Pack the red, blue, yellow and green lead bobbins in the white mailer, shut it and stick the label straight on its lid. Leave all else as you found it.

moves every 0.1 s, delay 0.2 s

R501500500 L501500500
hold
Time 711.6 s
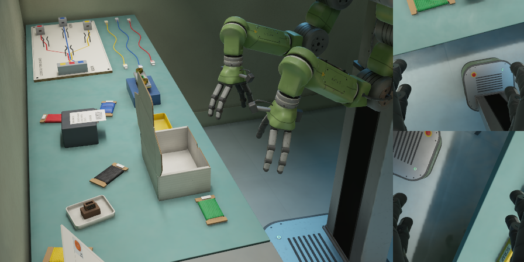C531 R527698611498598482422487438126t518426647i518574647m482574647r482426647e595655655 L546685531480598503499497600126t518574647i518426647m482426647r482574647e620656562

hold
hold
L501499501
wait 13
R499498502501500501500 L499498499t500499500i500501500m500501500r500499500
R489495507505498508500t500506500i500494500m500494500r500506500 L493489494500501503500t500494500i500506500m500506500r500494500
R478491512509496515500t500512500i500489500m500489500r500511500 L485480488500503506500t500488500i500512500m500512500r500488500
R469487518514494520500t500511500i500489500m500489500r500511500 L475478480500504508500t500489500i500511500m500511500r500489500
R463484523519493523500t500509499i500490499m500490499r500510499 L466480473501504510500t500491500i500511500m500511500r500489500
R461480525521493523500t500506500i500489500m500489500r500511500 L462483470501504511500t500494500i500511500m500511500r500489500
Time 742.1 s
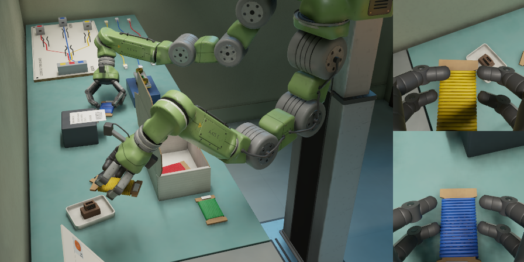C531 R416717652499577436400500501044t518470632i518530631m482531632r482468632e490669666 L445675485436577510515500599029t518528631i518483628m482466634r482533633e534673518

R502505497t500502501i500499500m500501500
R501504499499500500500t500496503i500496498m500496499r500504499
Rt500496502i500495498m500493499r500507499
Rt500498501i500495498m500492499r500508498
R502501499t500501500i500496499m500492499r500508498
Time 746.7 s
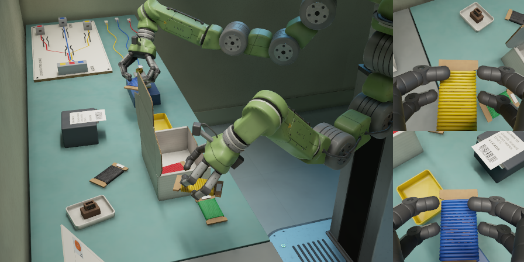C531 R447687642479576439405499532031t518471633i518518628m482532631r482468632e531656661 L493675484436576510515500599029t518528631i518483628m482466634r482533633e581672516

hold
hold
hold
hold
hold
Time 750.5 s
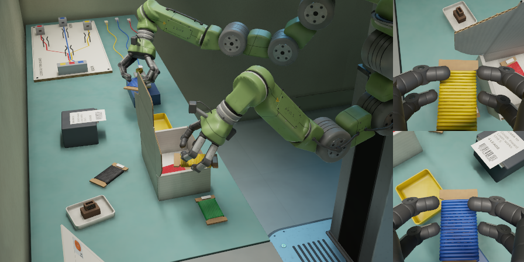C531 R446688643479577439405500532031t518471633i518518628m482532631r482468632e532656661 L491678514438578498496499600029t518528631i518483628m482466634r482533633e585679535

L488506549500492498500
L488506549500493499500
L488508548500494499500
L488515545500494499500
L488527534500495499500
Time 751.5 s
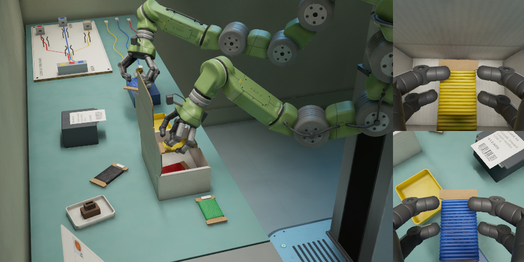C531 R446688643479577439405500532031t518471633i518518628m482532631r482468632e532656661 L477699557445582484472501596029t518528631i518483628m482466634r482533633e579682556

L496524498501501498500
L498518498501501498500
L500509498
L501502499
hold
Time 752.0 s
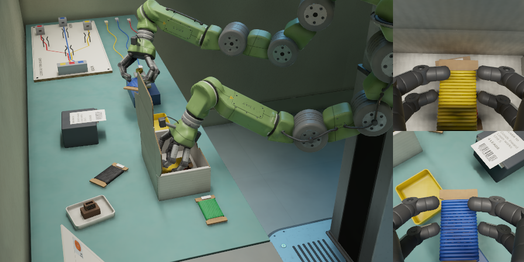C531 R446688643479577439405500532031t518471633i518518628m482532631r482468632e532656661 L474714556450586486473500596029t518528631i518483628m482466634r482533633e578685555

hold
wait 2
L502499498
L502499497
hold
hold
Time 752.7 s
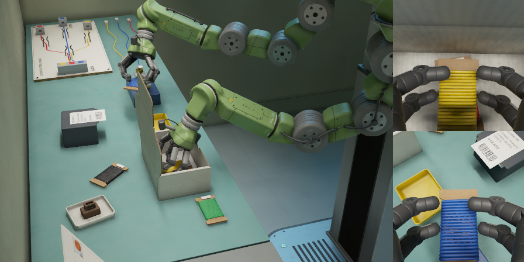C531 R446688643479577439405500532031t518471633i518518628m482532631r482468632e532656661 L474715556450586486473500596029t518528631i518483628m482466634r482533633e579685555

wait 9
L501498500
L501496500t500502503i500496505m500505501r500496501
L502494499t500510512i500487512m500497508r500505509
L502493499t500517514i500477515m500489511r500513512
L501492499t500516510i500476512m500487509r500513510
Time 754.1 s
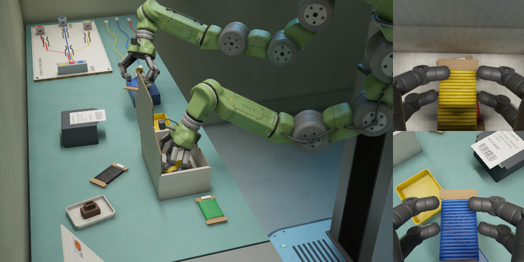C531 R446688643479577439405500532031t518471633i518518628m482532631r482468632e532656661 L474715556450586486473500596030t518529632i518482629m482466634r482533633e578685555

L501490500t500509504i500482507m500491505
L504480500t500504501r500503502
L506468501t500501500
L508457502499500503500
R503497498500501500500 L509452501498501506500
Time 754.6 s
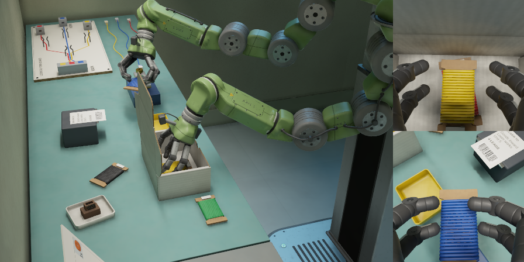C531 R446688643479577439405500532031t518471633i518518628m482532631r482468632e532656661 L475709556450586486473500596077t518547647i518454646m482452646r482547646e578683555

R507489490500504500500 L513455497499507505500
R512482479501507500500 L517462492500513502500
R519486464502511499500 L518476486501516501500
R525494453501513499500 L517489482501518501500
R527500449501514499500 L517498480500519501500
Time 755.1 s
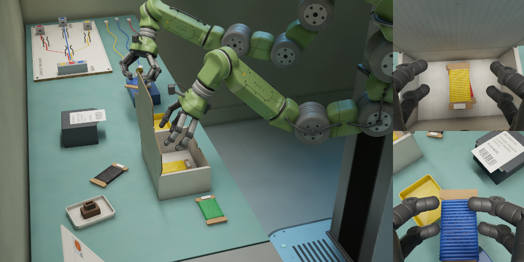C531 R448684639476577441407500538031t518471633i518518628m482532631r482468632e536658658 L480686555443582490483500598079t518548647i518453647m482452646r482548646e579678554

R526503450501514499500 L516501480500519501500
R526504450501515498500 L516504480501518501500
R526504450501516498500 L516505480501518502500
R525502449501517499500 L516505479500518502500
R524500448501518499500 L516506478500518501500
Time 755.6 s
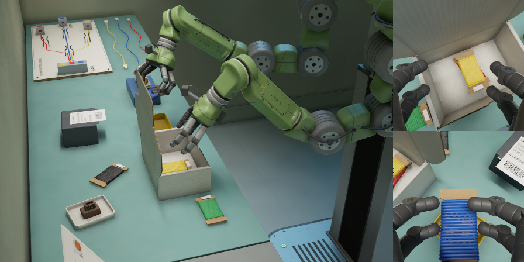C531 R461684613462579452421500561031t518471633i518518628m482532631r482468632e554668643 L489684546442581511517499598079t518548647i518453647m482452646r482548646e586681545

R522499447501517499500 L516506477501519501500
R519499447500516499500 L516506478501519501500
R517500447500516499500 L514507479500518500500
R516501447500516500500 L512507479500518500500
R515506448500516500500 L510508480501518501500
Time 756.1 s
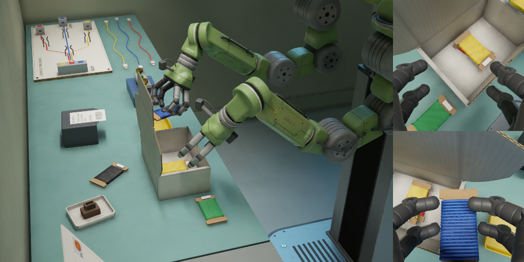C531 R473685585451581467445500583031t518471633i518518628m482532631r482468632e566672631 L498687534447578532550499586079t518548647i518453647m482452646r482548646e591681537

R511514451500515500500 L510510481501518501500
R504529464500511499500 L508511481500518501500
R497541480500507497500 L507514482500519500500
R493543493501503496500 L506518484500519500500
R492538499501500495500 L505522485500518501500
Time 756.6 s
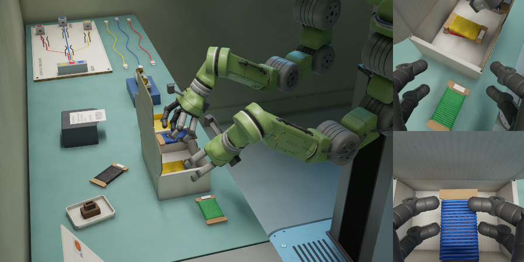C531 R478692558444581483470500595031t518471633i518518628m482532631r482468632e566670617 L503693523459577549577500564079t518548647i518453647m482452646r482548646e588678528

R493530501500500496500 L504528488500516501500
R495521501500500497500 L504531491500513500500
R498511501 L503529495500509500500
L502523498499505500500
L501513500499502500500
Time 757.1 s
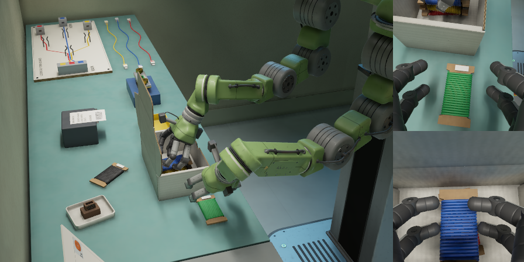C531 R474711556450586486473500596031t518471633i518518628m482532631r482468632e563673615 L506706516477576560593500537079t518548647i518453647m482452646r482548646e583676521

hold
hold
hold
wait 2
L500499502
L500499503
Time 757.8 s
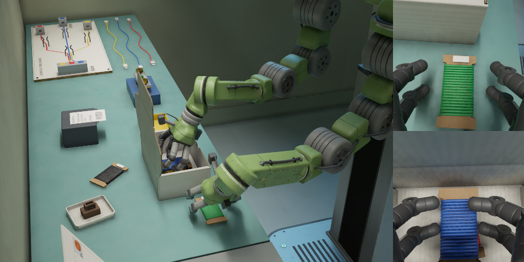C531 R474711556451586486473500596031t518471633i518518628m482532631r482468631e562673615 L506713515479577561595500532079t518548647i518453647m482452646r482548646e582678520

hold
hold
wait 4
R501500501i500501501m500494499r500506499 L500503502500501500500t500495499i500504499m500505499r500495499
R501498501t500497503i500507505m500498502r500502502 L499508504500502500500t500491492i500510491m500510491r500490491
R501496501t500494505i500516509m500504506r500496506 L499510504500502500500t500488488i500512487m500513487r500487487
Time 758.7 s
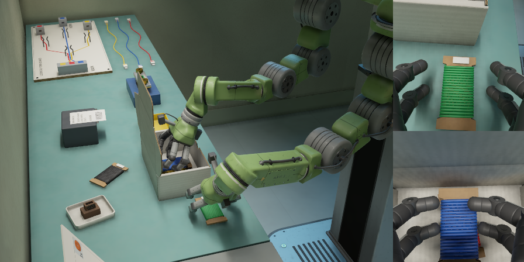C531 R474711556451586486473500596031t518471633i518518628m482532631r482468631e562673615 L506713516480577561595500532079t518547647i518453647m482452646r482547646e582678521

R501494501t500492505i500518509m500507507r500493507 L500509504500502501500t500488486i500512486m500512486r500488486
R501492501i500514506m500507506r500493506 L500508505t500490491i500511492m500511492r500489492
R501489502m500503503r500497503 L499507506i500510496m500510496r500490496
R503480502t500498501r500499501 L500506506i500504499m500498501r500502501
R505470503t500499500 L501506505t500498500i500504500
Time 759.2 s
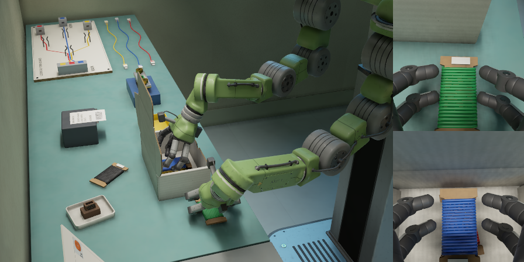C531 R474708556451586486472500596058t518463639i518537639m482539639r482461639e562672614 L505718517481576562596501529042t518529631i518471631m482468632r482532632e581680521

R507460503499499503500t500500499 L501506504t500495500
R509454506498498506500t500500499 Lt500504503i500504499m500504499r500496499
R509455515497493505500t500500501 Lt500504502i500506497m500510497r500491497
R507462526497487503500t500499501 Lt500503501r500490497
R502475535497484502500e503508523 Lr500491498e500500500
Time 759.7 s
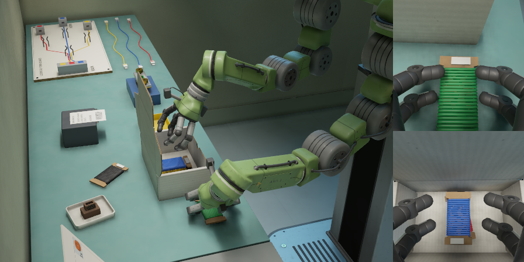C531 R478689557446582482469501595060t518462639i518539640m482539640r482461640e564668616 L505719518481577561596501529035t518528633i518477630m482466632r482534631e581681522

R499485540497483502500
R496493542497482503500 L501499502
R494496543497482503500 L501496502
R493498544498483502500 L501492501
R490497543498483502500 L500487500
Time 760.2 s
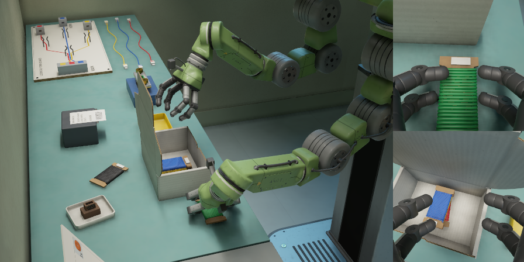C531 R478679576451578461442503581061t518461639i518539640m482539640r482461640e567671628 L505719519481577562596500529032t518529633i518481628m482466631r482533631e581681522

R486497541498482501500 L499481496
R483496539498482501500 L498477493
R479495534498482502500 L499484495
R476494529498482502500
R475494523498483502500
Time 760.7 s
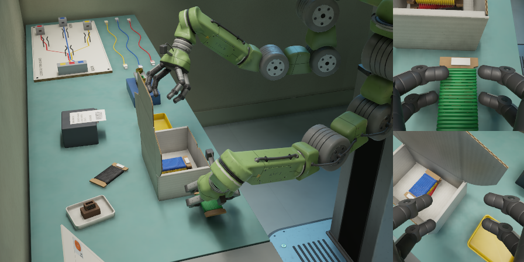C531 R471677598464574444418504557061t518461639i518539640m482539640r482461640e562669639 L504711517481576562596501529032t518529633i518481628m482467631r482533631e580676521

R474495519498483502500
R474497513497483502500
R475499508497483503500
R477504501498485503500
R481508493498487503500
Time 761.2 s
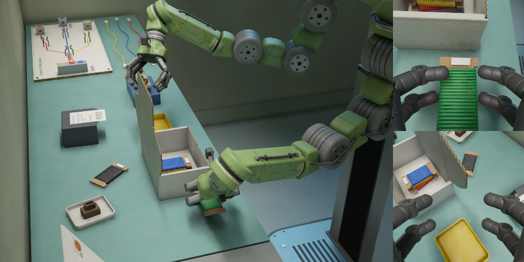C531 R457675608484570431404503526061t518461639i518539640m482539640r482461640e542658646 L504710517481576562596500529032t518529633i518481628m482467631r482533631e580675520

R488512486499490502500
R494513484500494502500
R499508490
R501502497
hold
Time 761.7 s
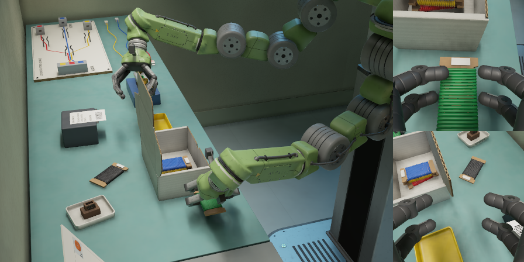C531 R449681603496568427400500506061t518461639i518539640m482539640r482461640e528652646 L504710517481576562596500529032t518529633i518481628m482467631r482533631e580675520

hold
hold
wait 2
L501499499
hold
hold
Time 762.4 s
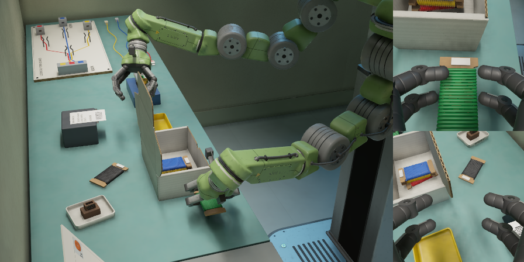C531 R449681603495569427400500507061t518461639i518539640m482539640r482461640e528653646 L504710517481576562596500529032t518529633i518481628m482467631r482533631e580675520

hold
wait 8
Re497506500 L501487501500495499500
L500475503500490499500
L499470505500486500500
L497472507501484499500
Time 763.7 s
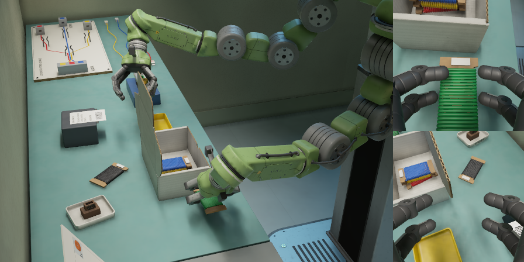C531 R449681603495569427400500507061t518461639i518539640m482539640r482461640e528654646 L504707517479577561594499534032t518529633i518481628m482467631r482533631e580675520

L496475509501483499500
L495478511501482499500
L494482514501482499500
L494484515500482499500
L493487519500482499500
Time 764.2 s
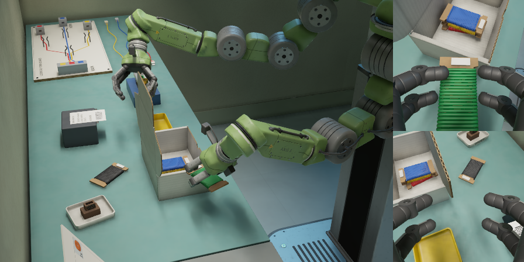C531 R449681603495569427400500507061t518461639i518539640m482539640r482461640e528654646 L501694521462577552579498562032t518529633i518481628m482467631r482533631e586674526

L493490522500482499500
L492493524500482499500
L491494526499483499500
L490496527499483499500
L490497528499482499500
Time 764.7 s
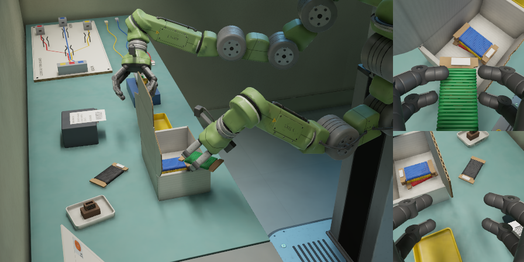C531 R449681603495569427400500507061t518461639i518539640m482539640r482461640e528654646 L496688532449578536553496585032t518529633i518482628m482467631r482533631e590677534

L489497527499482499500
L489496525499482500500
L489497524499482500500
L489497522499482499500
L488497520499482499500
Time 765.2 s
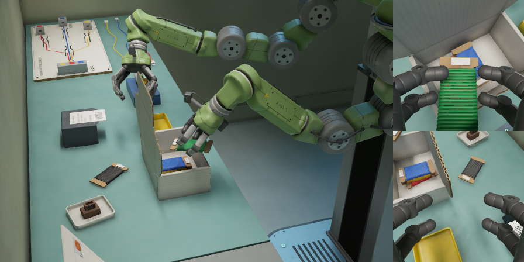C531 R449681603495569427400500507061t518461639i518539640m482539640r482461640e528654646 L489687546441580515522497598032t518529633i518482628m482467631r482533631e591679544

L488498519499482500500
L488501518499482500500
L487506516499483500500
L487518512499484499500
L488529507500487498500
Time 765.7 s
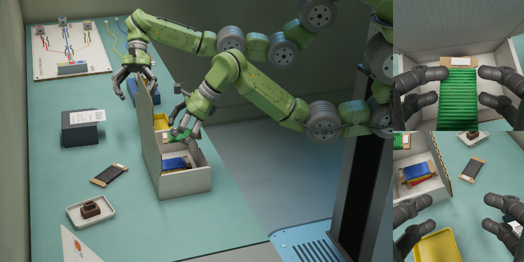C531 R449681603495569427400500507061t518461639i518539640m482539640r482461640e528654646 L482687556441581493488499599032t518529633i518482628m482467631r482533631e586676552

L489535502501493496500
L490536498501498495500
L493530497501500496500
L496521497502500497500
L499510498
